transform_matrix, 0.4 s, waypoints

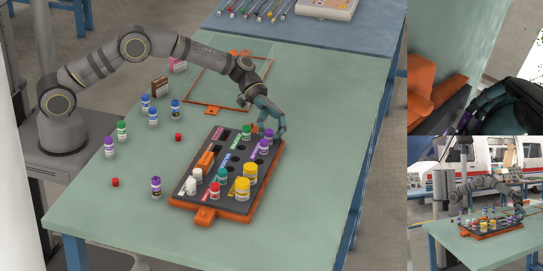R 644 114 50, 12 -87 -49, 98 18 -6, 18, tips 12 23 104, 18 53 106, 4 54 105. Camera 1003 -1361 1120, -29 77 -58, 94 34 -1
matrix: -0.141 0.982 0.123 0.644 0.469 0.176 -0.865 0.114 -0.872 -0.065 -0.486 0.050; gripper: 0.018; thumb: 0.012 0.023 0.104; index: 0.018 0.053 0.106; middle: 0.004 0.054 0.105

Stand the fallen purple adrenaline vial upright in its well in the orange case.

matrix: -0.142 0.982 0.123 0.644 0.469 0.176 -0.865 0.114 -0.872 -0.065 -0.486 0.046; gripper: 0.003; thumb: 0.013 0.030 0.103; index: 0.018 0.049 0.104; middle: 0.004 0.052 0.104
